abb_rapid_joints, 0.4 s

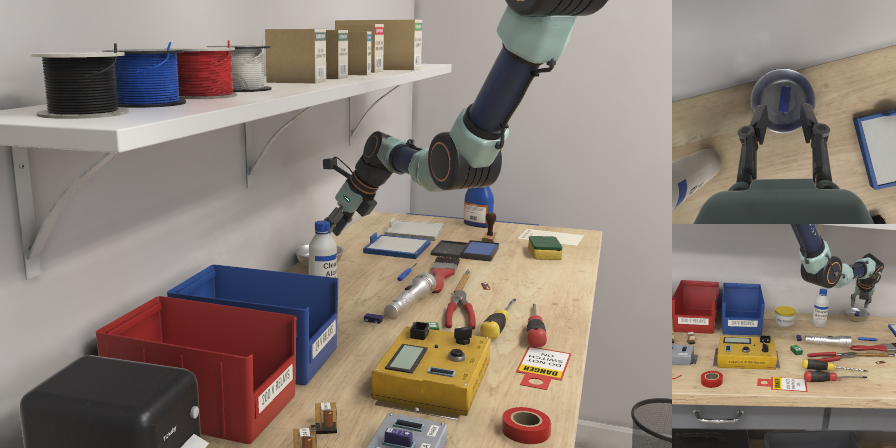R joints 47 31 60 23 -62 -40, 489 -403 86, 58 -12 -81, -20 -98 0, 42. Torso joints 450. Base. Camera -100 1056 517, 36 -90 -26, -93 -37 0
MoveAbsJ [46.7,30.8,60.0,22.5,-62.1,-40.3], vmax, fine, tool0;
g_MoveTo 42.3;
Set_torso [450.3];
Set_base [0.0,0.0,0.0];

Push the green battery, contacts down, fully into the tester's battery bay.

MoveAbsJ [57.7,21.8,77.1,32.5,-82.6,-61.3], vmax, fine, tool0;
Set_base [-0.1,0.1,0.0];
